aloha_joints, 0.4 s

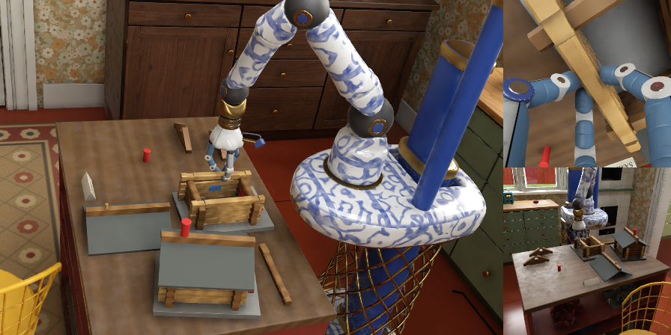R joints 8 35 -28 129 45 28 -105, 354 -174 96, 1 6 -100, 86 50 4, 16, tips 0 -16 145, 20 10 147, -9 2 145. Torso joints 544. Base. Camera 878 1086 1077, -36 -74 -57, -93 32 17
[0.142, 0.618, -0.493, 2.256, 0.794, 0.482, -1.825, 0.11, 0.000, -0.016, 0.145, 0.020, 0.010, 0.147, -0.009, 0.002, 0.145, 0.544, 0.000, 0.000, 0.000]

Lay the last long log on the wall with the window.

[0.143, 0.615, -0.489, 2.261, 0.792, 0.477, -1.831, 0.00, 0.000, -0.015, 0.145, 0.013, 0.007, 0.144, -0.004, 0.002, 0.143, 0.544, 0.000, 0.000, 0.000]
